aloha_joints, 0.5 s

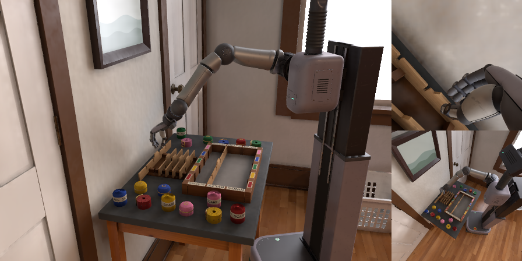R joints 107 10 20 70 -95 -29 97, 642 -160 93, -1 0 -100, 92 -39 -1, 14, tips 12 26 105, 17 52 105, 3 52 105, -11 53 103. Torso joints 765. Base. Camera 659 1192 679, -12 -92 -36, -99 14 -2
[1.862, 0.177, 0.342, 1.227, -1.653, -0.502, 1.688, 0.17, 0.012, 0.026, 0.105, 0.017, 0.052, 0.105, 0.003, 0.052, 0.105, -0.011, 0.053, 0.103, 0.765, 0.000, 0.000, 0.000]

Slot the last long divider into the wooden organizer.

[1.805, 0.180, 0.364, 1.110, -1.573, -0.514, 1.579, 0.17, 0.012, 0.026, 0.105, 0.017, 0.052, 0.105, 0.004, 0.053, 0.106, -0.011, 0.054, 0.103, 0.765, 0.000, 0.000, 0.000]
